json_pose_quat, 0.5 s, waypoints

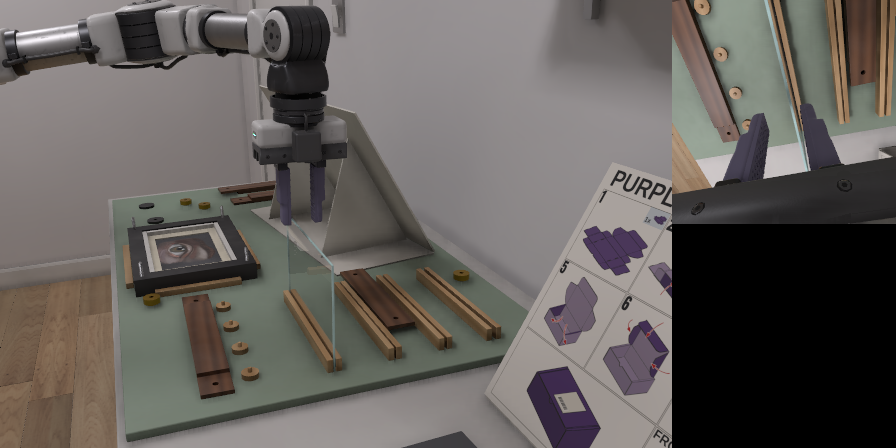R 569 -517 185, -3 1 -100, 92 -38 -3, 30. Base. Camera 61 -1201 456, 60 73 -32, 76 -65 -4
{"arm": {"position": [0.569, -0.517, 0.185], "rotation": [0.012, -0.831, -0.556, 0.008], "gripper": 0.030}, "base": [0.000, 0.000, 0.000]}

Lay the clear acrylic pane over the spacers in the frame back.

{"arm": {"position": [0.575, -0.519, 0.149], "rotation": [0.011, -0.831, -0.556, 0.007]}}
